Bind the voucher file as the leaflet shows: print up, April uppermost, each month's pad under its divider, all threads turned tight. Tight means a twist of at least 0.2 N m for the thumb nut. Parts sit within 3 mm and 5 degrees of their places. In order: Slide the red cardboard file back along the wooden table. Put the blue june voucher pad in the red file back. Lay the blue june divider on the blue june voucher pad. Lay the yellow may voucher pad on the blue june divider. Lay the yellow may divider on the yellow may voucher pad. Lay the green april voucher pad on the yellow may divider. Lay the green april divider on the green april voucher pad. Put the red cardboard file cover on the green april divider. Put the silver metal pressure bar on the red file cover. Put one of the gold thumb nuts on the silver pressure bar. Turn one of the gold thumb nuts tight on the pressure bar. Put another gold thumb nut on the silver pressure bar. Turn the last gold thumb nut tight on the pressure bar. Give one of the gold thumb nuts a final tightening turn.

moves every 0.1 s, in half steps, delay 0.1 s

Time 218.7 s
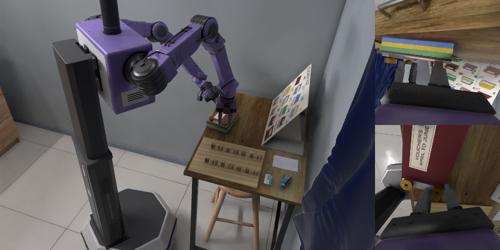C538 R551732561500600500600500503036e519604536 L555732593560549437573499569000e468641623

R502502501500352500500
R502502501500352500500e538504463
R502502501499352502500
R502502501499352502500
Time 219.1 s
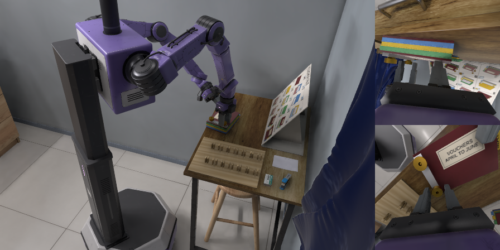C538 R551732561500600500573500568036e524604531 L555732593560549437573499569000e468641623

R502500501499352502500
R502500501500352500500
R502500501500352500500e537514456
R502502501500352500500
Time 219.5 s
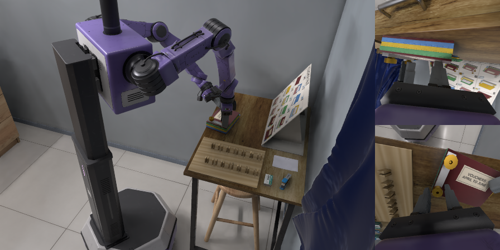C538 R551732561500600500489500599036e530605525 L555732593560549437573499569000e468641623

R502502501500352500500
R502502501500352500500
R502500501499352502500
R502502501499354502500e532530452
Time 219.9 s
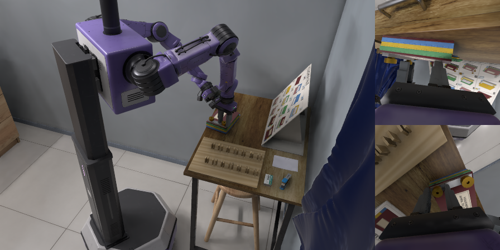C538 R551732561501600500419500559036e535607517 L555732593560549437573499569000e468641623

R502502501499354502500
R502502501502352501500
R502502501502352501500
R502502501502352501500e521530457
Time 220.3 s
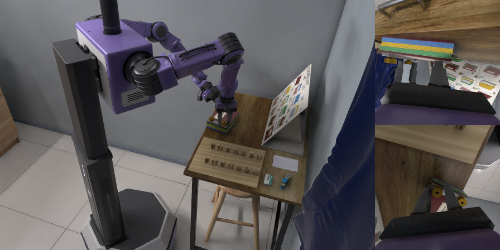C538 R551732561500600500400500491036e540612510 L555732593560549437573499569000e468641623

R502500501500352500500
R502500501500352500500e517534459
R502500501500352500500
R502502501500352500500
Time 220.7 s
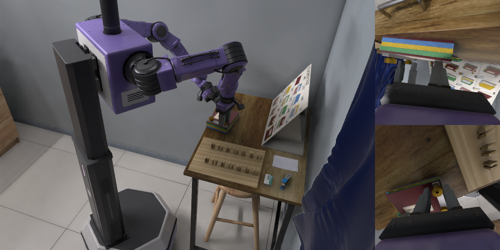C538 R551732561500600500440500420036e543617504 L555732593560549437573499569000e468641623

R502502501502352501500
R503502504502352501500e508528472
R502502501502352501500
R502502501500376500500
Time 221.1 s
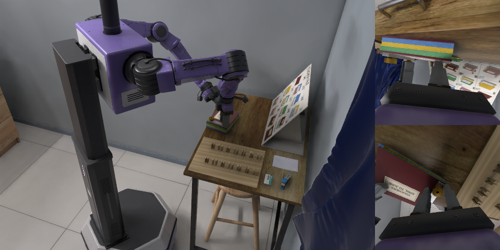C538 R551732561500600500528500404036e545621499 L555732593560549437573499569000e468641623

R502502501500420500500
R502500501500460500500
hold
hold
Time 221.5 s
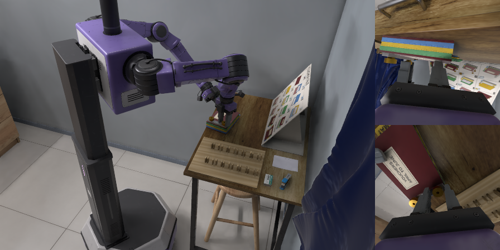C538 R551732561500600500566500425036e545624497 L555732593560549437573499569000e468641623

R502502501
Re501506498
hold
hold
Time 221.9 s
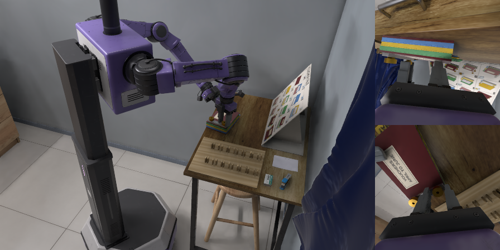C538 R551732561500600500567500426036e546624497 L555732593560549437573499569000e468641623

hold
R502502501500550500464
R502502501500600500500e497484510
R502500501500638500500
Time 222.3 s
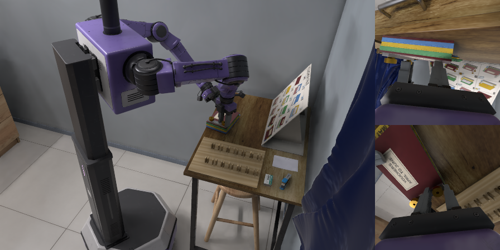C538 R551732561500600500558500418025e546624496 L555732593560549437573499569000e468641623

R502500501500652500500
R502500501498658499500e491470529
R502500501498660499500
R502500501498660499500
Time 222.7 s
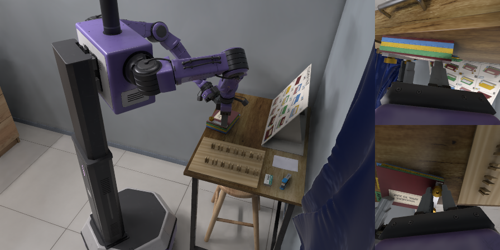C538 R551732561500600500490500401024e545620500 L555732593560549437573499569000e468641623

R502500501500660500500e485468537
R502500501500662500500
R503500499500662500500
R503500499500662500500e478468542
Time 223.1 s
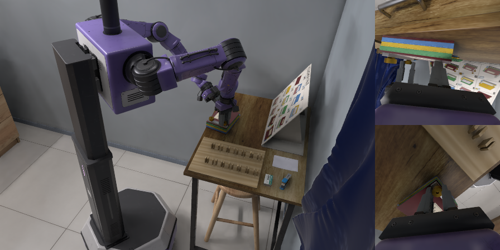C538 R551732562500600500411500455024e542615506 L555732593560549437573499569000e468641623

R503500499497660501500
R503500499497660501500
R503500499498654499500
R503500499498628499500e475480539
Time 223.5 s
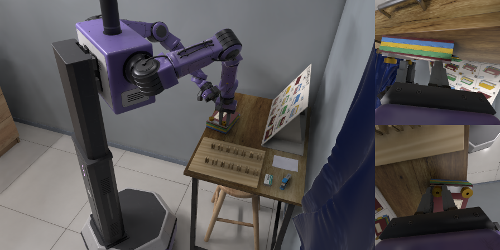C538 R551732562500600500409500541024e538610513 L555732593560549437573499569000e468641623

R503500499498596499500
R503500499500572500500
R503500499500560500500
R502500501500556500500
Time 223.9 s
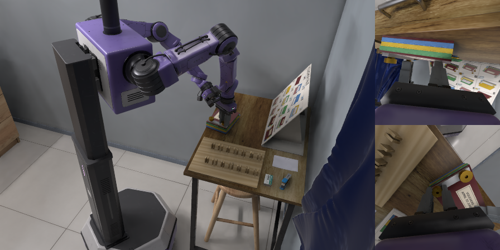C538 R551732561500600500443500582024e535607518 L555732593560549437573499569000e468641623

R502500501500556500500
R502500501500554500500
R502500501500554500500
R502500501498554499500
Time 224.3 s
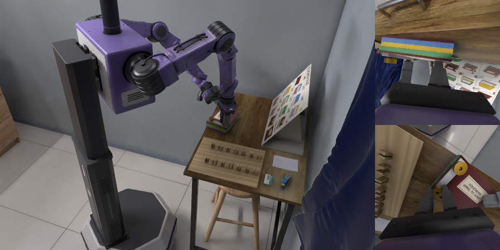C538 R551732561500600500470500595024e533606521 L555732593560549437573499569000e468641623

R502500501498554499500
R503500499498554499500
R502500501500554500500
R503500499500554500500
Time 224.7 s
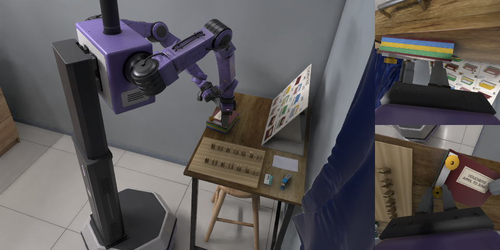C538 R551732561500600500499500600024e531605524 L555732593560549437573499569000e468641623

R502500501500556500500
R502500501500556500500
R502500501498554499500e490496510
R502500501498554499500
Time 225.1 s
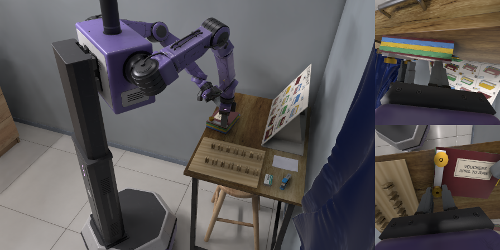C538 R551732561500600500529500596024e529604526 L555732593560549437573499569000e468641623

R502502501500500500500
hold
hold
hold
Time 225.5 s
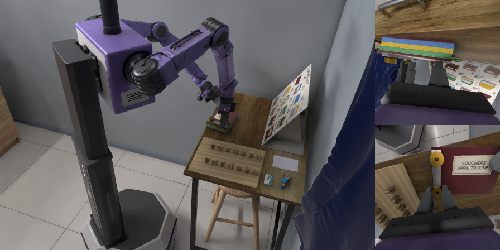C538 R551732561500600500536500593024e528604527 L555732593560549437573499569000e468641623

hold
R502502501500504500500
R502502501500532500500
R502502501500564500500
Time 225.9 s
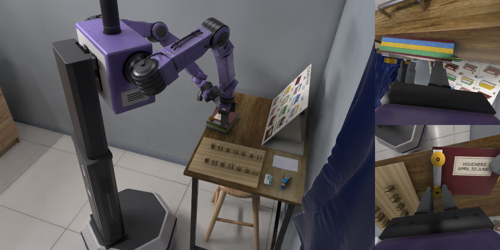C538 R551732561500600500533500594024e529604526 L555732593560549437573499569000e468641623

R502502501500592500500
R502502501500600500500
R502500501500586500500
R502500501500566500500
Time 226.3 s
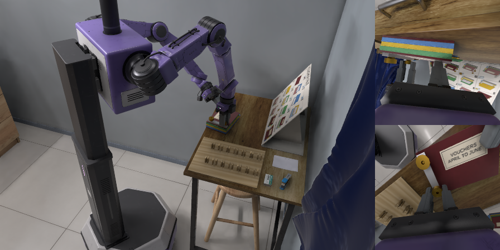C538 R551732561500600500572500569025e526604529 L555732593560549437573499569000e468641623

R502500501500546500500
R502500501500530500500
R502500501500518500500
hold
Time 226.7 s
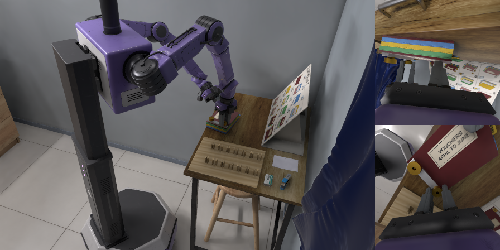C538 R551732561500600500587500550025e524604532 L555732593560549437573499569000e468641623

hold
hold
hold
R502502501500452500517
R502498501500404500500
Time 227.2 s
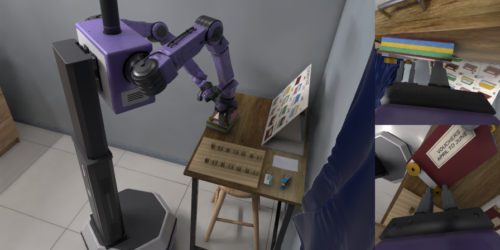C538 R551732561500600500588500548025e523604532 L555732593560549437573499569000e468641623

R502484501499366502500
R498468504499352502500
R481462515499346502500
R458468528500346500500e512480473
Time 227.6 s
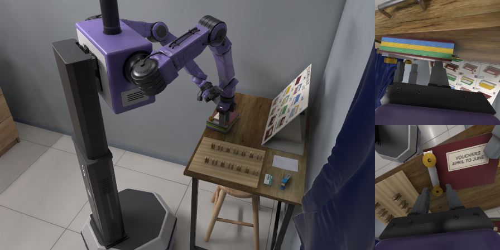C538 R551730561500600500545500589042e527602528 L555732593560549437573499569000e468641623

R438482540500344500500
R431494545500346500500
R440512541499346502500
R451528533499346502500
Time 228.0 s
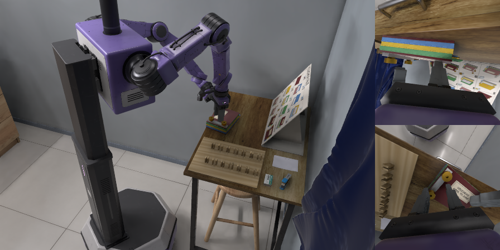C538 R543726566500600500461500592042e528600525 L555732593560549437573499569000e468641623

R469536520499346502500
R485536512502346501500e537556477
R494526506502346501500
R501516503502344501500
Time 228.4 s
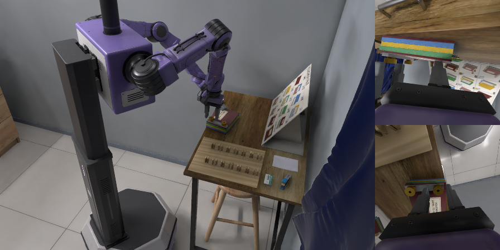C538 R537730570500600499408500540042e531606523 L555732593560549437573499569000e468641623

R502506501500344500500
R502502501500344500500e531538458
R502502501500346500500
R502502501500346500500
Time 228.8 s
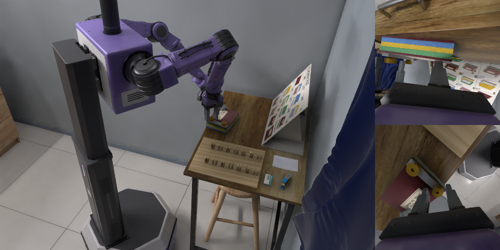C538 R536732571500600500416500446042e537613517 L555732593560549437573499569000e468641623

R502502501500346500500
R502502501500344500500e519532465
R502500501502344501500
R502502501502344501500
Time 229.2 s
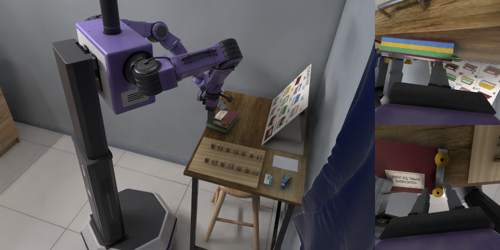C538 R536732571501600500486500401042e541618511 L555732593560549437573499569000e468641623

R502502501500344500500e513534471
R501502503500352500500
R502502501500392500500
hold
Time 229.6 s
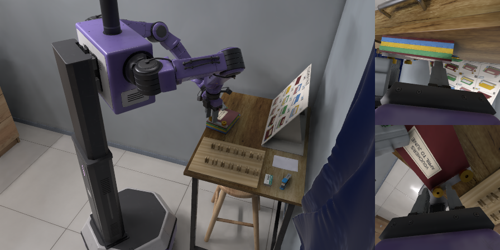C538 R536732571500600500566500425042e543623507 L555732593560549437573499569000e468641623

hold
R502500501
hold
hold
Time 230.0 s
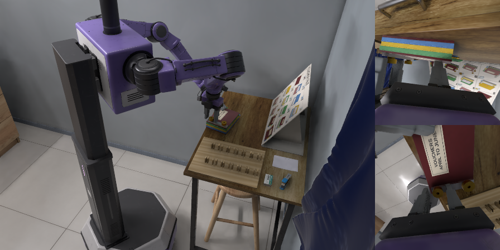C538 R536732571500600501583500444042e543625505 L555732593560549437573499569000e468641623

R502500501500546500460
R502502501500592500460e495486513
R502502501500628500464
R502502501500642500500
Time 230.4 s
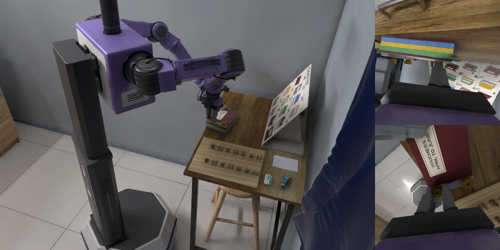C538 R536732571501600501571500430024e543623506 L555732593560549437573499569000e468641623

R502502501500646500500e489474526
R502502501500650500500
R502502501500650500500
R501502503500650500500e482474534
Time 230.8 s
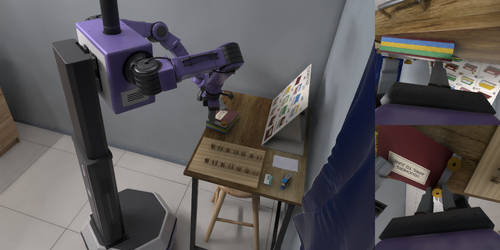C538 R536732571501600500499500400024e541619510 L555732593560549437573499569000e468641623

R501502503500650500500
R501502503500650500500
R501502503500650500500
R503502504500650500500e473472538
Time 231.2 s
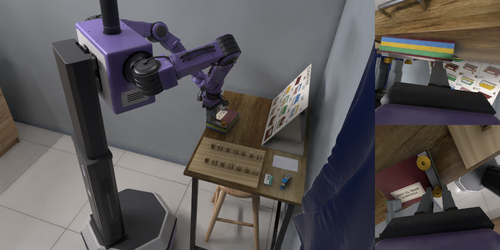C538 R536732570501600500426500433024e538614515 L555732593560549437573499569000e468641623

R504502502500650500500
R504502502500650500500
R504502502500650500500
R504502502498644499500
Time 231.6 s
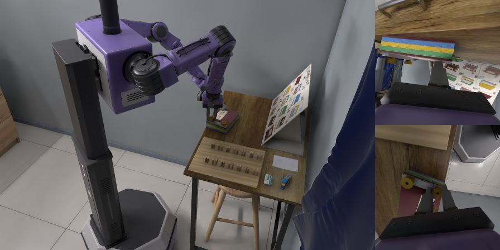C538 R536732570500600500400500510024e533609522 L555732593560549437573499569000e468641623

R505502503498620499500e470484531 L497514501
R502502501500486500500
hold
hold
